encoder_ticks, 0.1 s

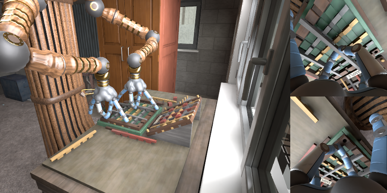R joints 57 69 -132 134 44 -78 5, 362 -171 72, 0 0 -100, 9 100 0, 0, tips 0 -4 177, 115 0 177, 0 8 177, -127 0 172. L joints 30 65 -115 114 57 -80 -3, 465 7 72, 0 1 -100, 10 100 1, 5, tips 0 12 177, 139 0 162, 0 -13 178, -139 0 164. Torso joints 458. Base. Camera 845 -893 531, -31 87 -38, 94 33 -1
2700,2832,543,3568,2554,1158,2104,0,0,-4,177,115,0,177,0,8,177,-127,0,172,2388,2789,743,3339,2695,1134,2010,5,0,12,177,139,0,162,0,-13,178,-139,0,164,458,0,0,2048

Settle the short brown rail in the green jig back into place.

2701,2820,525,3547,2538,1173,2102,0,0,20,161,116,0,177,0,-27,151,-129,0,172,2388,2784,738,3332,2689,1139,2007,0,0,-11,161,140,0,162,0,22,152,-139,0,164,456,0,0,2048
